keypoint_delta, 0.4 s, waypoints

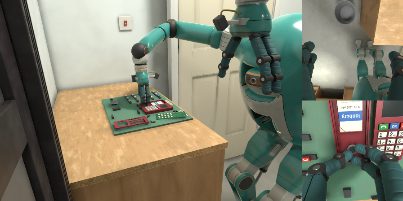R -51 322 892, 2 100 -5, 34 -5 -94, 0, tips 0 -9 144, 12 11 147, -12 3 144. L 198 111 434, 0 100 0, -31 0 95, 126, tips 0 75 145, 12 -74 147, -12 -74 147. Base. Camera 354, -2 33 94, 100 5 0

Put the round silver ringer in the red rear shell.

R500503500t500505498i500493497m500500500
